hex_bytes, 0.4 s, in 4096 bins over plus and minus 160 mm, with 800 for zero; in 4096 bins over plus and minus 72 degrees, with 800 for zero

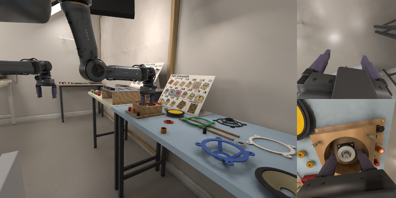R 0 198 876, 0 100 0, -80 0 -60, 61. L -713 181 946, 0 100 0, 100 0 -1, 94. Camera 1055, 1 18 98, 100 -4 0

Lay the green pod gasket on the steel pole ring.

99D6FA54C7FF803808BF0800800800800800800000
